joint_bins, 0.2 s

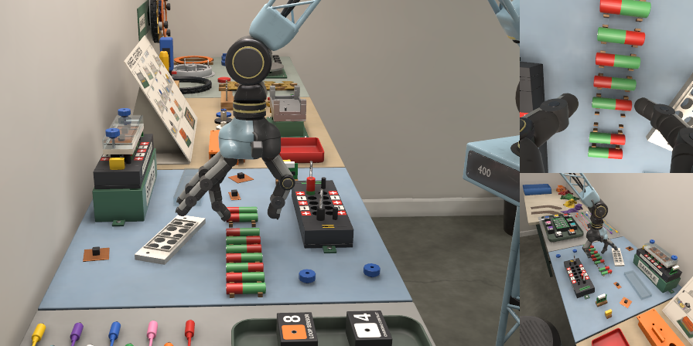R joints 19 28 -1 115 8 37 -9, 623 -173 70, 3 7 -100, 96 -29 1, 68, tips 0 -46 176, 30 125 157, 0 45 178, -30 124 157. Torso joints 477. Camera 1043 862 558, -37 -86 -35, -92 39 0

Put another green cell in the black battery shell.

123 133 130 126 112 123 156 126 128 128 128 128 128 128 128 128 128 128 128 128 128
